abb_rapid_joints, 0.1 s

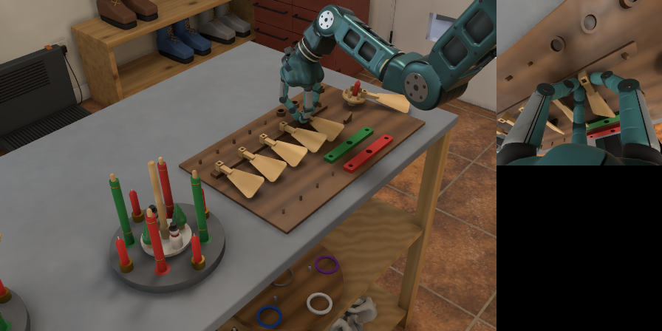R joints -2 25 78 27 -73 136, 567 67 37, 0 0 -100, -71 -70 0, 15, tips 0 -9 153, 26 15 153, -8 4 153. Torso joints 725. Base. Camera -298 685 690, 70 -38 -60, -51 -86 -5
MoveAbsJ [-2.2,24.6,78.3,27.0,-72.9,136.4], vmax, fine, tool0;
g_MoveTo 14.9;
Set_thumb [0.0,-8.9,152.8];
Set_index [25.6,14.8,152.5];
Set_middle [-7.7,4.4,153.2];
Set_torso [724.5];
Set_base [0.0,0.0,0.0];

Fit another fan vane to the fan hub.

MoveAbsJ [-2.1,24.5,78.5,26.8,-72.8,136.9], vmax, fine, tool0;
g_MoveTo 8.7;
Set_thumb [0.0,-3.9,152.8];
Set_index [21.6,11.8,152.5];
Set_middle [-3.7,2.5,152.2];
